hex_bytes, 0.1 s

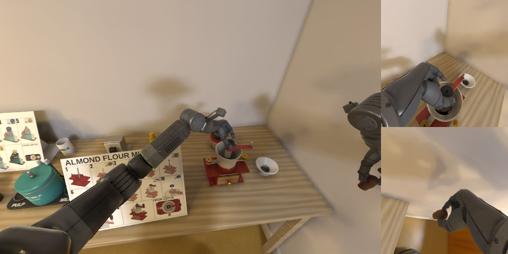R 505 390 248, -4 99 -15, 97 0 -24, 13, tips 15 27 124, 15 65 125, 6 45 63, -10 43 56, -22 41 51. L 172 466 485, 59 76 -26, -40 0 -92, 32, tips 18 -12 125, 15 -74 125, 6 -43 74, -10 -40 66, -21 -39 60. Base. Camera 693, 0 63 78, 100 1 0

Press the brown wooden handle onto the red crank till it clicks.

8007FC7FF800800800FFF8008008008008008008008008008008008008008008007D786C7D1800800800B9F7FE7F07F9800800800800800800800800800800800800800800800
